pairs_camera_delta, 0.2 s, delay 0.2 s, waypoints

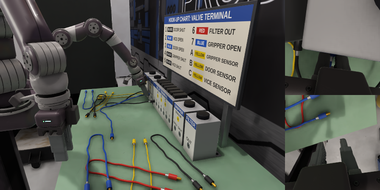R -192 136 449, 2 94 35, 7 35 -93, 30. L 22 -11 1164, 38 83 41, 23 35 -91, 14. Base. Camera 448, -1 -94 -35

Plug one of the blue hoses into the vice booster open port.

R: position x=+1 y=+0 z=+0 rotation rx=-0.1 ry=+0.0 rz=-0.3 | L: position x=+0 y=-1 z=+0 rotation rx=+0.4 ry=+0.6 rz=-0.9 grip=+14 | base forward=+0 left=+0 turn_left=+0.0
